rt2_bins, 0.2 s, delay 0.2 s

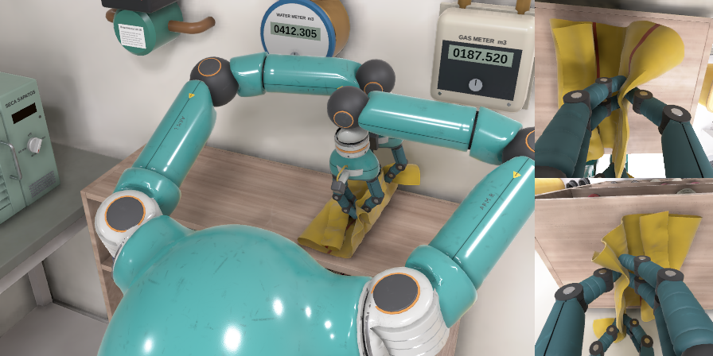R 389 -49 102, 21 -4 -98, -3 100 -4, 0, tips 0 -10 146, 12 2 147, -12 2 147. L 519 -54 105, 22 -6 -97, 1 -100 6, 0, tips 0 8 146, 12 -4 148, -12 -4 146. Base. Camera -571 -391 789, 74 42 -52, 47 -88 -3

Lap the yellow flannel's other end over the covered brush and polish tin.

0 127 160 116 117 128 128 255 128 128 128 128 128 128 128 128 128 127 160 115 116 127 128 255 128 128 128 128 128 128 128 128 128 128 128 128
